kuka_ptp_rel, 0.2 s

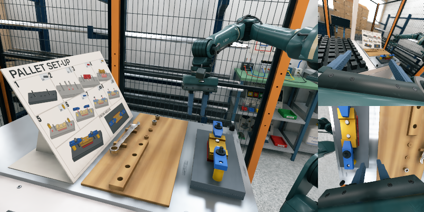R joints 39 102 -52 120 -81 68 -44, 321 -419 114, 7 15 -99, 89 -45 0, 33. L joints 18 35 22 103 -66 89 -47, 439 278 287, 31 -95 -7, -95 -31 3, 110. Torso joints 474. Base. Camera 751 78 376, -46 -81 -37, -88 46 8

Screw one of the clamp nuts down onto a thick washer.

R: PTP_REL {A1 -0.84, A2 -6.32, A3 2.50, A4 -11.71, A5 -3.29, A6 6.29, A7 -10.97}
